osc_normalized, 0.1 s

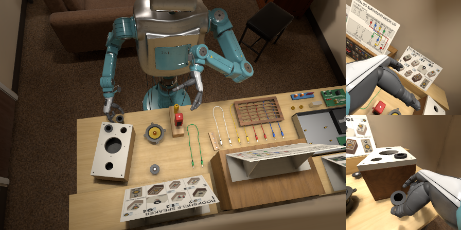R 349 -365 893, 48 48 -73, 71 -71 0, 43, tips 15 7 124, 15 87 125, 6 44 74. L 464 -7 1281, 47 -78 -42, -77 -59 24, 96, tips 15 12 123, 21 -106 124, 4 -106 125. Base. Camera 922 -166 2238, -37 9 -92, 15 99 4

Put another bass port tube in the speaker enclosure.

[0.003, 0.008, -0.007, 0.000, 0.000, 0.000, 0.09, 0.000, 0.000, 0.000, 0.000, 0.000, 0.000, 0.000, 0.000, 0.000, 0.000, 0.000, 0.000, 0.000, 0.000, 0.000, -1.00, 0.000, 0.000, 0.000, 0.000, 0.000, 0.000, 0.000, 0.000, 0.000, 0.000, 0.000, 0.000]
